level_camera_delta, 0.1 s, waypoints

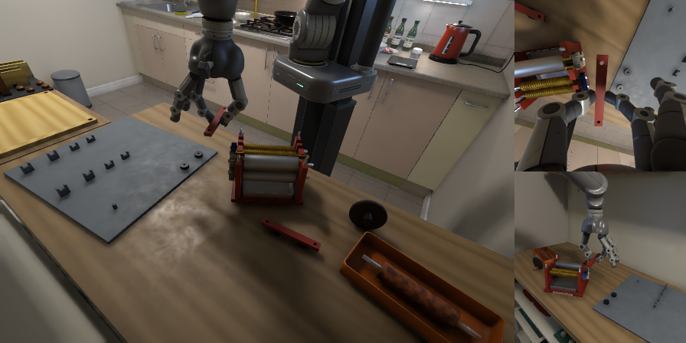R -78 287 538, -4 100 0, -98 -4 20, 10, tips 0 -18 175, 30 94 176, 0 15 177, -30 95 176. Base. Camera 480, 4 65 76, 100 -7 0

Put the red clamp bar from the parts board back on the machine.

R550510475501480500490t500526488i500500500m500461477r500501500 B501500500
